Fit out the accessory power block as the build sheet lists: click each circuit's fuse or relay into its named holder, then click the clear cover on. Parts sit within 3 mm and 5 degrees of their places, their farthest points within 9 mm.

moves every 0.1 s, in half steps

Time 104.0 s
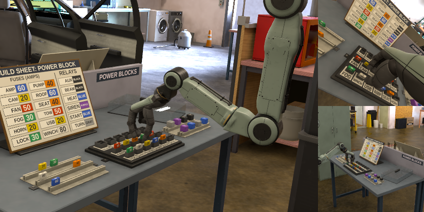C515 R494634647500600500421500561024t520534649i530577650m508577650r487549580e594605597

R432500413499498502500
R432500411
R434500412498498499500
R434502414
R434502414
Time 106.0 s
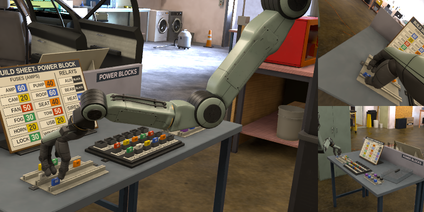C515 R433641566500600499419500559024t520534649i530577650m508577650r487549580e542588579

hold
hold
R499512502t500504500i501495500m500497500
R499524502500502500500t500505500i501494500m500495500
R499522502t500505500i500494500m500495500
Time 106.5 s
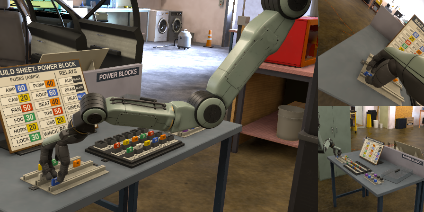C515 R433644566500600499420500559016t520538649i531573650m508574650r487549580e542588579

R500512500t500504500i500493500m500495500
R500506500t500504500i500494500m500495500
Rt500504500i500493499m500495500
Rt500504500i500494499m500495500
Rt499500500i500498500m500495500
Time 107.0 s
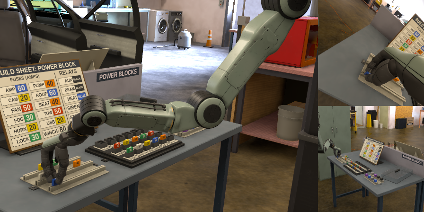C515 R433645566500600499420500559006t520541649i532566651m508567650r487549580e542588579

Rt500507498i499496499m500498499
R502496501t502520493i497490496m499493496r500500497
R502474501t503531487i496485493m499488492
R503448503t504532486i496483492m499486492r500500496
R514434520t504532486m499486492r500500497
